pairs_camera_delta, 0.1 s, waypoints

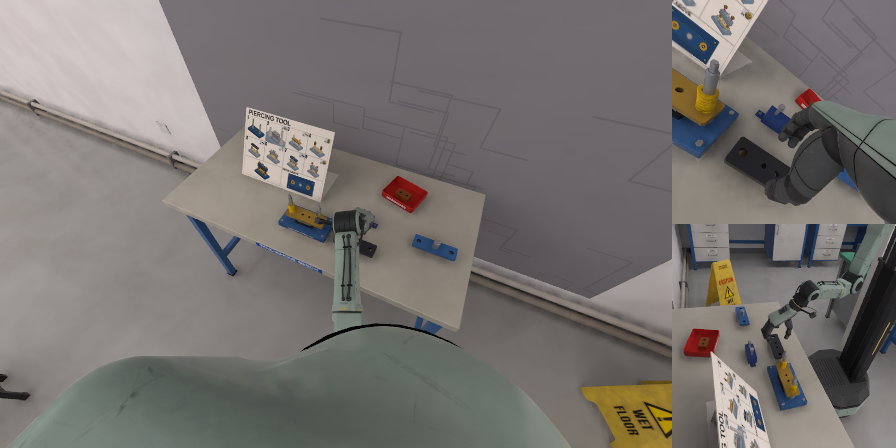R 67 38 993, 0 59 81, 44 -73 53, 67, tips 19 13 148, 31 99 150, 8 99 150, -13 48 79. Base. Camera 1713, 0 -59 -81

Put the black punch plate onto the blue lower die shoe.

position x=+5 y=+8 z=+6 grip=+1 thumb thumb_x=+0 thumb_y=+0 thumb_z=+0 index index_x=+0 index_y=+0 index_z=+0 middle middle_x=+0 middle_y=+0 middle_z=+0 ring ring_x=+0 ring_y=+0 ring_z=+0 | base forward=+0 left=+0 turn_left=+0.0
